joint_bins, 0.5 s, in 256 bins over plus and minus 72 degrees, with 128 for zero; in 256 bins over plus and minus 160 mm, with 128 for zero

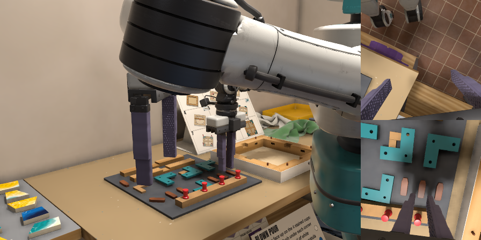R joints 71 80 -84 120 -99 81 76, 360 -366 52, 0 0 -100, -58 -82 0, 24. L joints 108 40 -89 110 107 -97 71, 405 151 241, 0 0 -100, 0 100 0, 128. Torso joints 357. Base. Camera 206 727 458, 26 -94 -23, -97 -26 -2

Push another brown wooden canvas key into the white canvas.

122 126 125 124 124 121 128 49 128 128 128 128 128 128 128 255 128 128 128 128
